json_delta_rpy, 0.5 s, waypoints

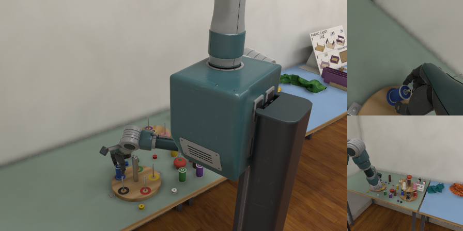R 537 -73 66, 0 0 -100, 96 -27 0, 23, tips 15 20 124, 16 73 126, 6 44 66, -10 43 58, -22 41 52. Base. Camera -274 576 885, 55 -67 -50, -78 -63 -1

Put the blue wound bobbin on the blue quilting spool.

{"arm": {"position": {"x": 1.5, "y": -2.2, "z": 30.5}, "rotation": {"roll": 0.1, "pitch": 0.1, "yaw": -1.3}, "grip": 0.25, "thumb": {"thumb_x": 0.1, "thumb_y": -1.1, "thumb_z": 0.0}, "index": {"index_x": -1.0, "index_y": 0.3, "index_z": 0.0}, "middle": {"middle_x": 0.0, "middle_y": -0.4, "middle_z": 7.4}, "ring": {"ring_x": 0.0, "ring_y": -1.7, "ring_z": 6.5}, "little": {"little_x": 0.7, "little_y": -1.6, "little_z": 7.8}}}
